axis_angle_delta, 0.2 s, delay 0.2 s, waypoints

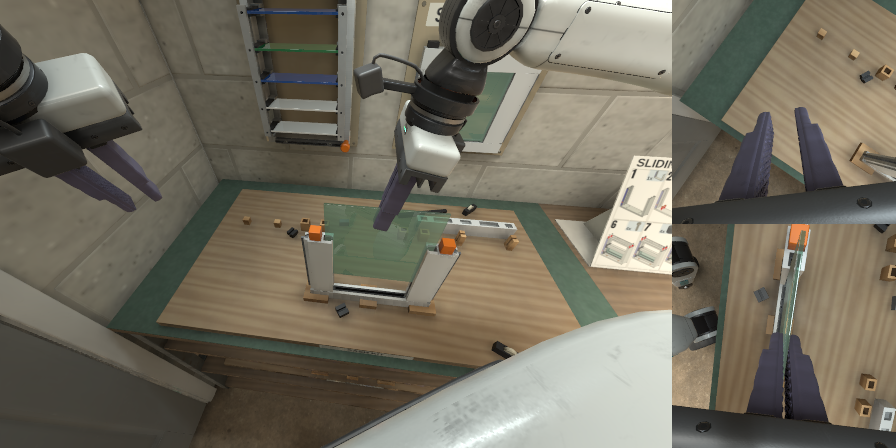R 376 -201 291, 9 17 -98, 88 -48 0, 4. L 480 131 362, 43 0 -90, 22 -97 11, 23. Base. Head -21 46. Camera 145 -29 568, 65 -25 -72, -36 -93 0

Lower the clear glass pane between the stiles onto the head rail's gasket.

right position: -0.1 0.0 -5.1; rotation: -0.73 0.52 -0.44 0.5; gripper: 0.0
left position: 0.0 0.0 0.0; rotation: 0.96 -0.24 -0.15 0.3
base: 0.0 0.0 0.0
head: 0.2 0.0
